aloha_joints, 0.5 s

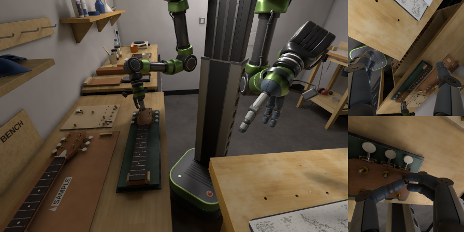R joints 19 -20 123 29 -98 102, 330 -280 60, -8 -17 -98, -43 -88 19, 2, tips 0 -11 129, 12 8 131, -12 8 130. L joints 32 -3 141 40 -92 149, 441 323 273, 27 -9 -96, 91 -31 29, 126, tips 0 75 145, 12 -74 147, -12 -74 147. Torso joints 756. Base. Camera 880 360 557, -67 -49 -56, -58 81 -2
[0.554, -0.059, 2.456, 0.703, -1.611, 2.593, 1.00, 0.000, 0.075, 0.145, 0.012, -0.074, 0.147, -0.012, -0.074, 0.147, 0.339, -0.345, 2.143, 0.509, -1.711, 1.783, 0.02, 0.000, -0.011, 0.129, 0.012, 0.008, 0.131, -0.012, 0.008, 0.130, 0.756, 0.000, 0.000, 0.000]

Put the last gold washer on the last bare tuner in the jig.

[0.554, -0.059, 2.456, 0.703, -1.611, 2.593, 1.00, 0.000, 0.075, 0.145, 0.012, -0.074, 0.147, -0.012, -0.074, 0.147, 0.338, -0.350, 2.114, 0.507, -1.681, 1.767, 0.00, 0.000, -0.010, 0.129, 0.012, 0.007, 0.130, -0.012, 0.007, 0.130, 0.756, 0.000, 0.000, 0.000]
